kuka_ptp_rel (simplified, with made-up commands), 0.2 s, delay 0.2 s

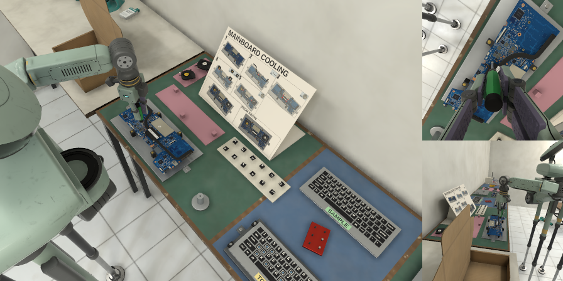R joints -107 112 73 126 63 90 -146, 504 218 148, 0 0 -100, 83 56 0, 20. Torso joints 616. Base. Camera 227 -493 974, 38 45 -81, 76 -65 0

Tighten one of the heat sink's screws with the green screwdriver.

PTP_REL {A1 1.34, A2 -3.94, A3 -1.74, A4 0.17, A5 1.98, A6 3.73, A7 22.84}
GRIP(0.0)
